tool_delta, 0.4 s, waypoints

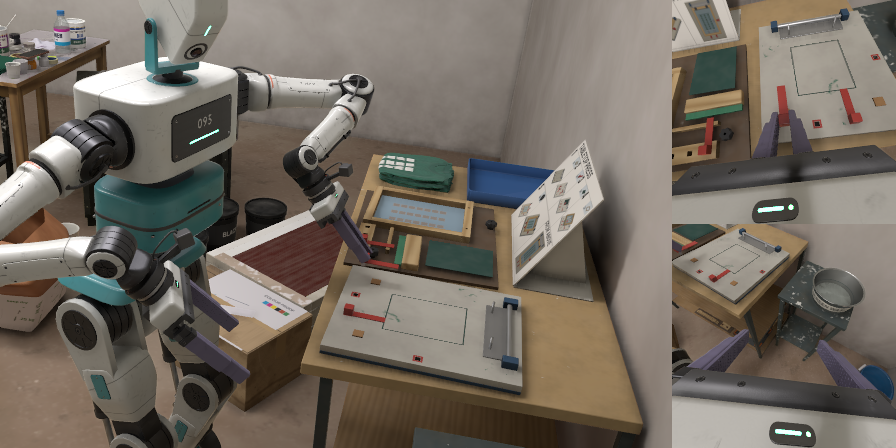R -98 726 981, 69 71 17, 24 0 -97, 128. L 141 806 1479, 63 77 -13, -20 0 -98, 19. Base. Camera 1719, 4 45 89, 100 -9 0

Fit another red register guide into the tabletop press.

R500500500500500500500 L486567512498500501481 B500500500
